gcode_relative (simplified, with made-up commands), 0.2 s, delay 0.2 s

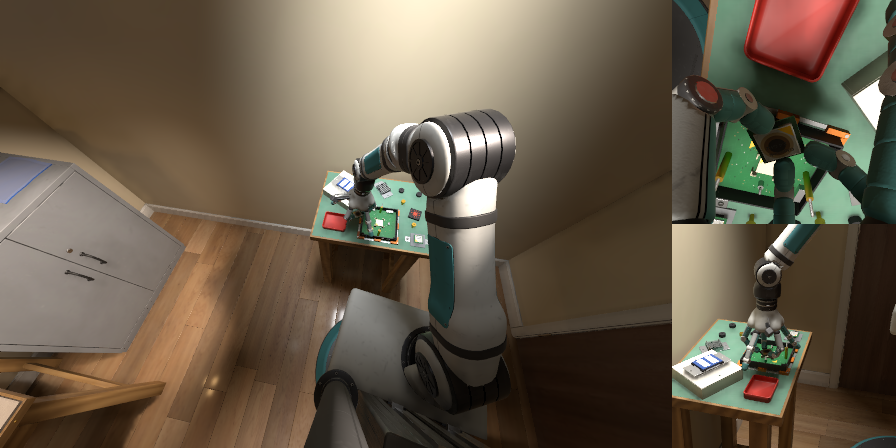R 504 284 77, -1 3 -100, 90 -44 -2, 34, tips 0 -26 132, 102 -33 138, 14 20 131, -15 20 132, -103 -34 138. Camera 6 210 834, 48 16 -86, 31 -95 0

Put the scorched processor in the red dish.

G91 G1 X-6.2 Y22.8 Z-4.4 A-0.7 B-0.3 C-13.2 S32.1
